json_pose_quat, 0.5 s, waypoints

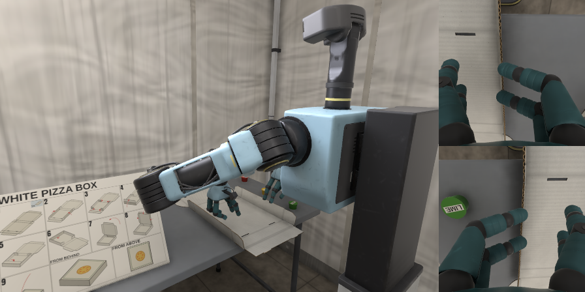R 368 -176 87, 0 4 -100, 0 100 4, 45, tips 19 10 121, 19 71 129, -19 71 129, -19 11 117. L 369 142 86, -1 -4 -100, 1 100 -4, 47, tips 19 -8 120, 19 -71 129, -19 -71 130, -19 -12 116. Base. Camera -306 644 548, 78 -58 -23, -59 -81 1
{"right": {"position": [0.368, -0.176, 0.087], "rotation": [0.002, 0.001, 1.000, 0.020], "gripper": 0.045, "thumb": [0.019, 0.010, 0.121], "index": [0.019, 0.071, 0.129], "middle": [-0.019, 0.071, 0.129], "ring": [-0.019, 0.011, 0.117]}, "left": {"position": [0.369, 0.142, 0.086], "rotation": [0.003, -0.003, -1.000, 0.018], "gripper": 0.047, "thumb": [0.019, -0.008, 0.120], "index": [0.019, -0.071, 0.129], "middle": [-0.019, -0.071, 0.130], "ring": [-0.019, -0.012, 0.116]}, "base": [0.000, 0.000, 0.000]}

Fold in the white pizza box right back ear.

{"right": {"position": [0.411, -0.166, 0.088], "rotation": [0.025, 0.003, 0.999, 0.019], "gripper": 0.077, "thumb": [0.019, -0.051, 0.132], "index": [0.019, 0.056, 0.131], "middle": [-0.019, 0.056, 0.131], "ring": [-0.019, -0.053, 0.132]}, "left": {"position": [0.378, 0.125, 0.083], "gripper": 0.084, "thumb": [0.019, 0.055, 0.132], "index": [0.019, -0.057, 0.131], "middle": [-0.019, -0.058, 0.131], "ring": [-0.019, 0.056, 0.131]}}
